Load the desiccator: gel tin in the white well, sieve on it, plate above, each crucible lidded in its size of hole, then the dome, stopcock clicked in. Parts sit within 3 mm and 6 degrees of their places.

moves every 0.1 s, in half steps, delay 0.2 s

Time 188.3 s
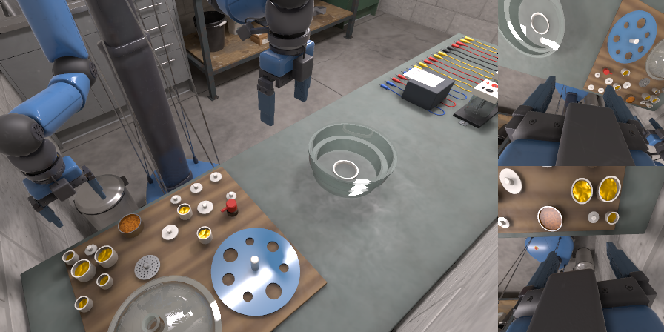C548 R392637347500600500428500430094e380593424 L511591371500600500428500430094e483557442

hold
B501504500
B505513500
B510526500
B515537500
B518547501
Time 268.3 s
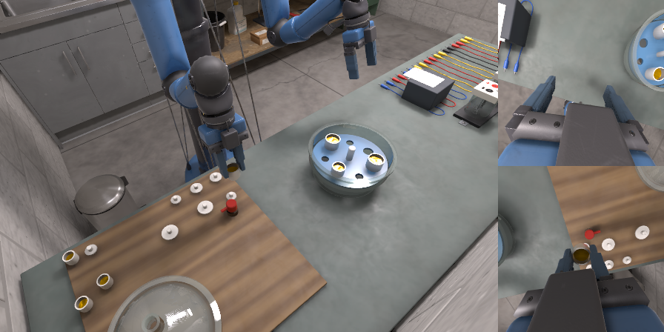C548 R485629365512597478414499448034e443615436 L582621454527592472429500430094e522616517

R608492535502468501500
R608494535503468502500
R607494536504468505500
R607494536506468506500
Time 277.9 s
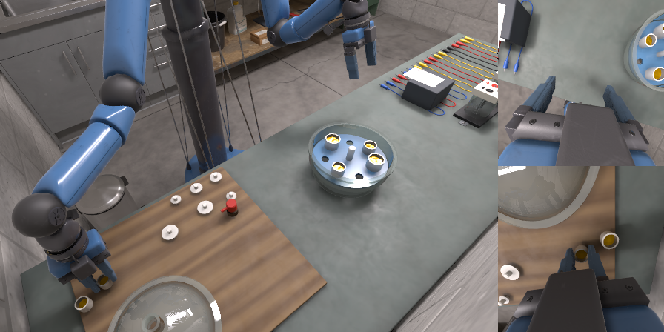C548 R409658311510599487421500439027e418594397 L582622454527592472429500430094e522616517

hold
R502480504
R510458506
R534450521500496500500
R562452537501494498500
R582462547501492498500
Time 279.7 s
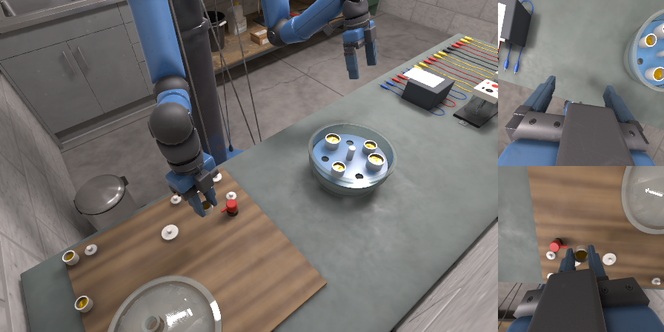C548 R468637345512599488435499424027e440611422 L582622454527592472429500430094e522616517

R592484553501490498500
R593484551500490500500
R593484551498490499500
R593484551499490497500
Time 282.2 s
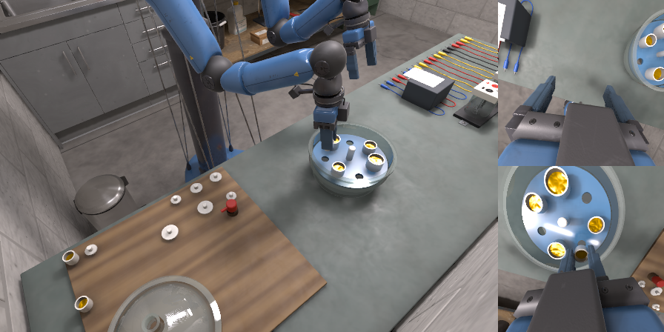C548 R544636389515599493457500409027e471605432 L582622454527592472429500430094e522616517

R499532502
R500522500
R500512500
hold
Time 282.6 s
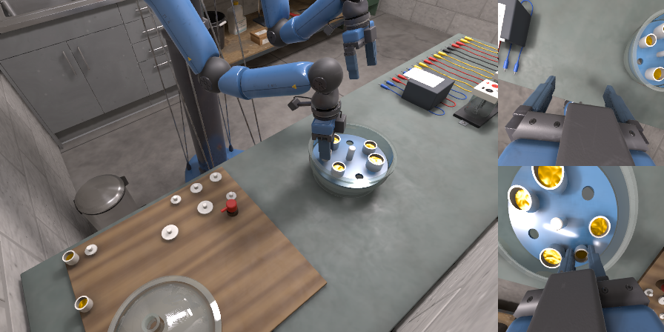C548 R544645389515599493457500409027e469606433 L582622454527592472429500430094e522616517

hold
R500500500500500500510
R500500500500500500507
hold
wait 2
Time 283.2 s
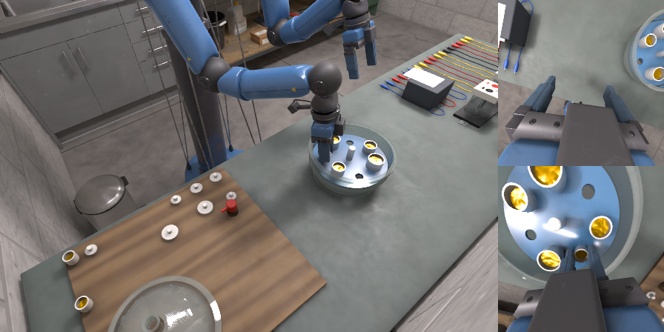C548 R545646389515599493457500409027e469606434 L582621454527592472429500430094e522616517

hold
R500496500
R500480500
R498458499
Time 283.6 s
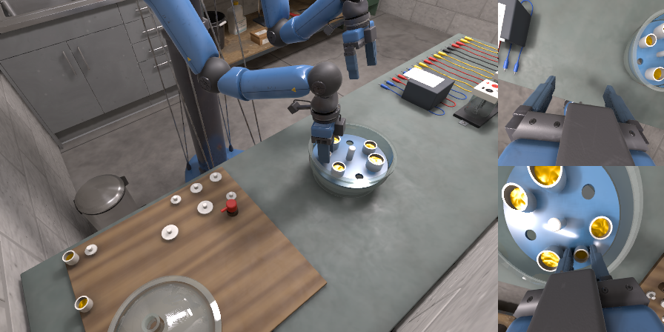C548 R545646389515599493457500409034e469606434 L582622454527592472429500430094e522616517

R495430497498502496500
R487412490495504492500
R466414475495508492500
R444428461495512492500
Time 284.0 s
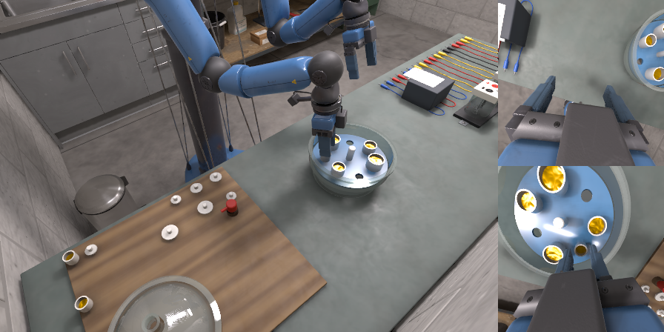C548 R544637389516598492457500410034e470605433 L582622454527592472429500430094e522616517

R427450451494516491500
R416468445494520491504
R411482442494522494500
R411490442496522495500
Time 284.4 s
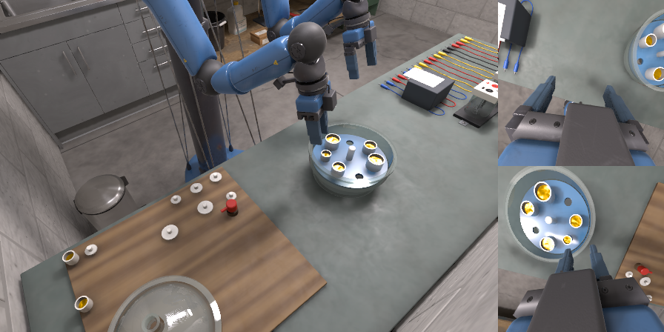C548 R533622381522596486449499414034e466607430 L582622454527592472429500430094e522616517

R410498444497522498500
R410504444497522501500
R409510442501520503500
R409512442501520503500
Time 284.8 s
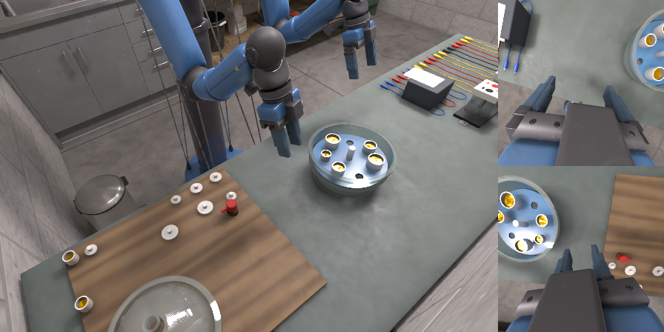C548 R514619368523595479436499423038e456610429 L582621454527592472428500430094e522616517

R408516444502522504500
R409516445506522506500
R409518445507520504500
R411520446507520504500
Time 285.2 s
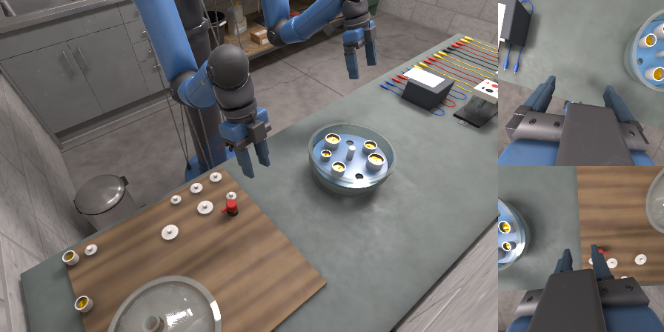C548 R494622356518595476424498435038e449611426 L582622454527592472429500430094e522616517

R410522448507522504500
R410522448509522505500
R410524448509520505500
R411524446509520505500
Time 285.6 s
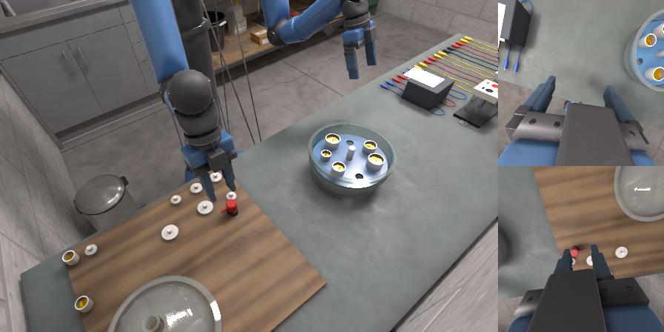C548 R474626344512597480415500447038e443610421 L582622454527592472429500430094e522616517

R411524446505522503500
R411524446502522501500
R413524447500520500500
R414522446497520501500
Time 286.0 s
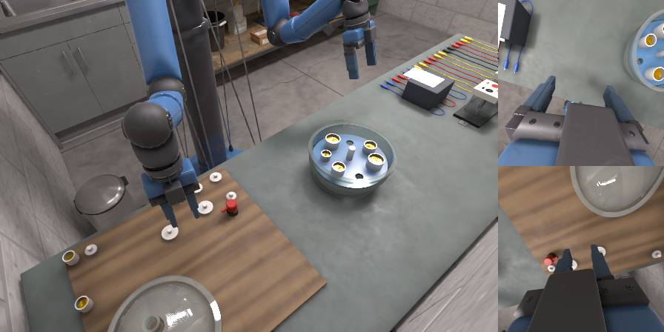C548 R454632332506599485408500461038e438606413 L582622454527592472429500430094e522616517

R412524445497520501500
R412524445499520502500
R412524445499520502500
R414524446497522501500
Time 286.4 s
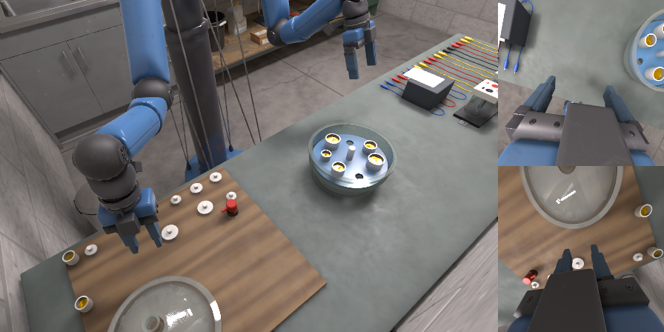C548 R434637320504599484403500476038e431603406 L582621454527592472429500430094e522616517

R415522447498522499500
R417522448500520500500
R429518455499516502500
R445514464497512501500
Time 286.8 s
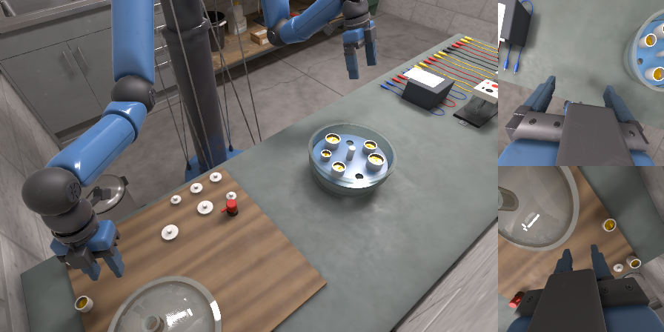C548 R415643308502599484400500492038e423595397 L582622454527592472429500430094e522616517

R462508475497510501500
R477504484
R490502494
R498500499500502500500
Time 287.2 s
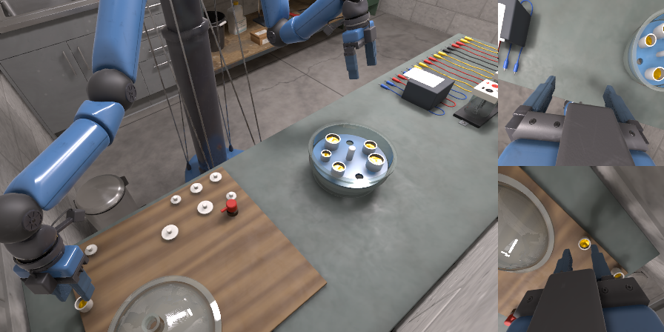C548 R402647300500599483400500502038e417586389 L582621454527592472428500430094e522616517

hold
hold
hold
hold
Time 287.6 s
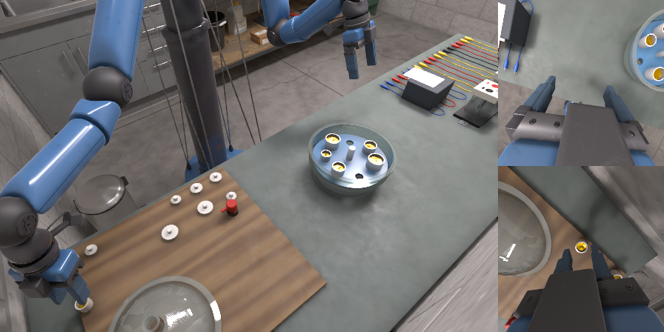C548 R401647299499599483400500504038e417584387 L582622454527592472429500430094e522616517

R500514500
R500530500
R500540500
R500540500
R500528500
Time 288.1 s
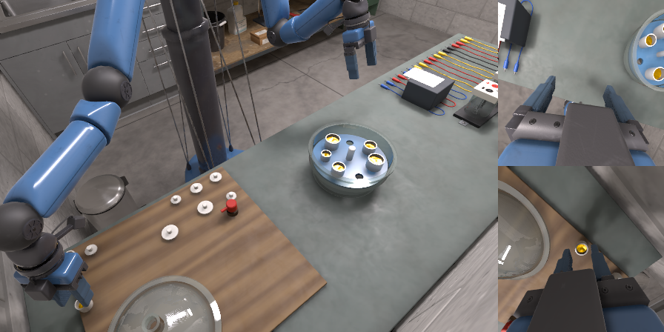C548 R401652299499599483400500504038e417584387 L582621454527592472429500430094e522616517

R500516500
R500508500
hold
hold
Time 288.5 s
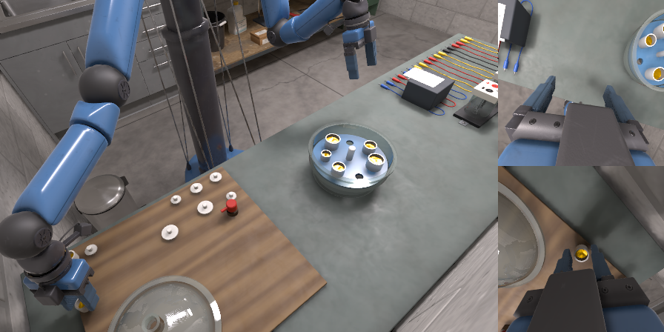C548 R401657299499599483400500504038e416582386 L582622454527592472429500430094e522616517

R500500500500500500483
hold
hold
hold
hold
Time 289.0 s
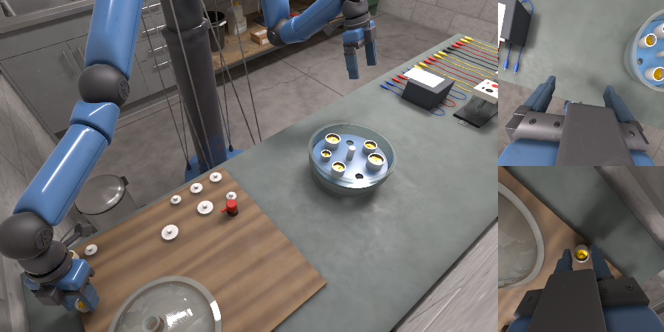C548 R401658299499599483400500504038e416582386 L582622454527592472429500430094e522616517

hold
hold
hold
R502478501
R510458506500498500500
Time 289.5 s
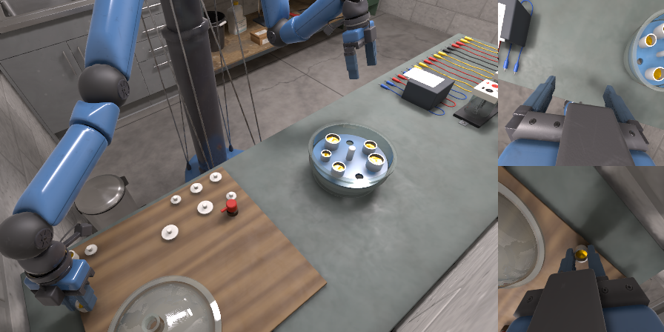C548 R401658299499599483400500504027e416582386 L582622454527592472429500430094e522616517

R538450518500494500500
R566452530500492500500
R584460539500492500500
R594472542502490501500
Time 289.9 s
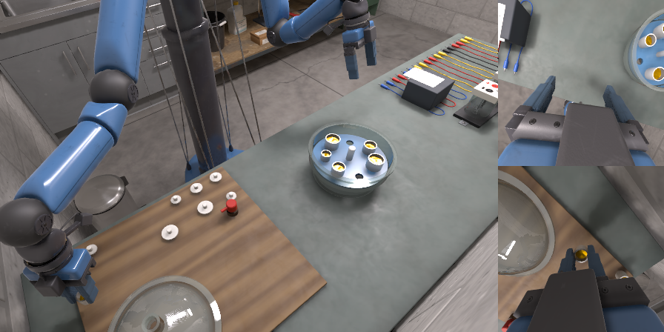C548 R406649302500598483400500501027e419587390 L582621454527592472429500430094e522616517

R598480543502488501500
R598484543501488498500
R599484546501490498500
R599484546501490498500
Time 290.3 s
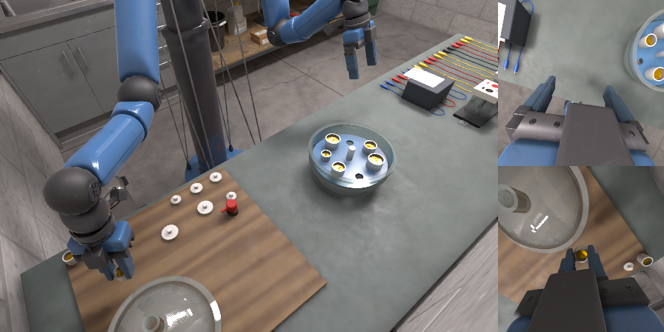C548 R427643311500598483400499493027e428597399 L582622454527592472429500430094e522616517

R598484543502488501500
R598484543502488501500
R600484544501488498500
R598484543501488498500
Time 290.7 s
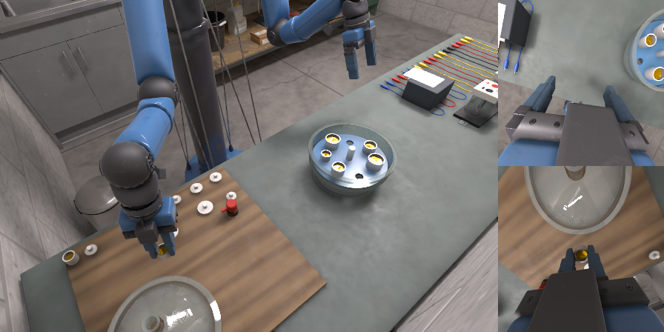C548 R448639320502599483401499485027e436602406 L582621454527592472429500430094e522616517

R595484543500490500500
R595484543500490500500
R597482544501488498500
R598482543501488498500
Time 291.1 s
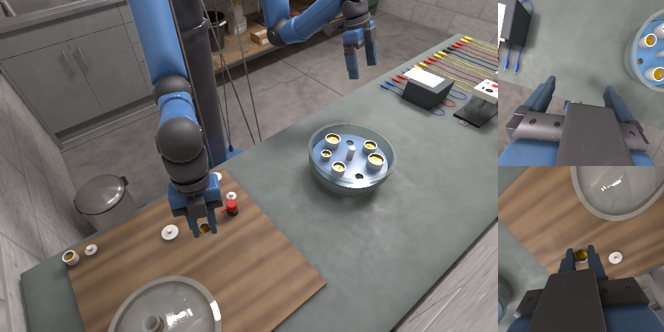C548 R469636330503599483403499477027e444604411 L582622454527592472429500430094e522616517

R598484543500490500500
R596482542500490500500
R595482543501488498500
R595484543501488498500
